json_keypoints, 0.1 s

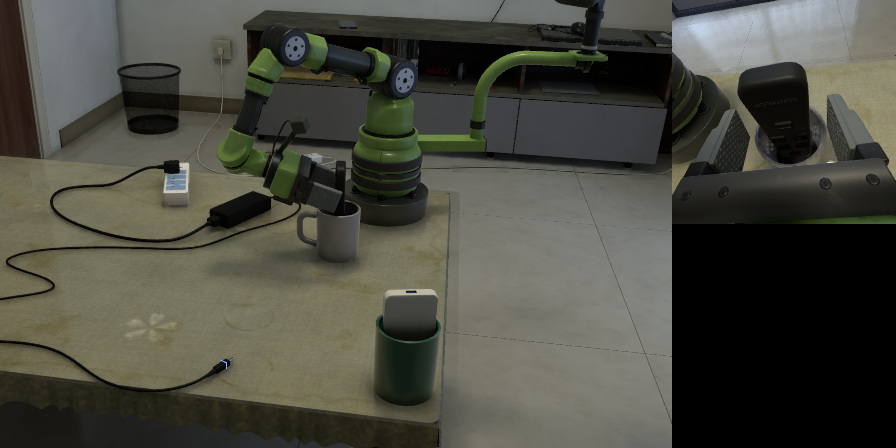R 204 -125 585, 10 94 -33, 99 -10 0, 75. Camera 1408 -227 1077, -90 8 -42, 8 100 3
{"arm": {"points": [192.6, -237.6, 624.6, 156.8, -120.2, 584.8, 251.6, -129.9, 585.0]}}

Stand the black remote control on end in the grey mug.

{"arm": {"points": [192.6, -237.7, 625.1, 156.8, -120.2, 585.1, 251.7, -130.0, 585.3]}}
